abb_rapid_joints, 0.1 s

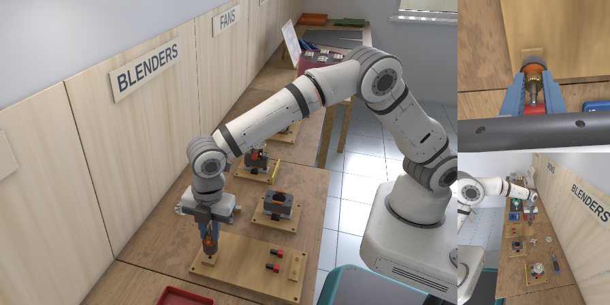R joints -47 39 78 0 63 126, 492 457 105, 0 0 -100, -98 -19 0, 19. Torso joints 386. Camera 185 915 695, 41 -73 -55, -87 -49 0
MoveAbsJ [-46.7,39.3,77.5,-0.2,63.3,126.1], vmax, fine, tool0;
g_MoveTo 19.2;
Set_torso [385.8];

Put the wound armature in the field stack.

MoveAbsJ [-45.6,35.0,82.2,-0.2,62.9,125.0], vmax, fine, tool0;
g_MoveTo 0.0;
